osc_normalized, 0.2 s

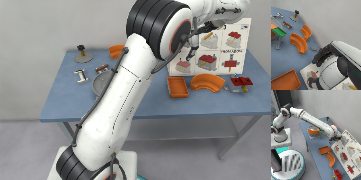R 647 -307 1039, 0 1 -100, 77 63 1, 50, tips 21 31 177, 33 102 178, 9 102 178, -14 57 94, -30 56 84. Base. Camera -59 -137 1538, 67 7 -74, 8 -100 -1

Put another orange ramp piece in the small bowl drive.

[0.000, 0.000, 0.000, 0.000, 0.000, 0.000, 0.27, 0.000, 0.000, 0.000, 0.000, 0.000, 0.000, 0.000, 0.000, 0.000, 0.000, 0.000, 0.000, 0.000, 0.000, 0.000, 0.075, -0.052, -0.002]
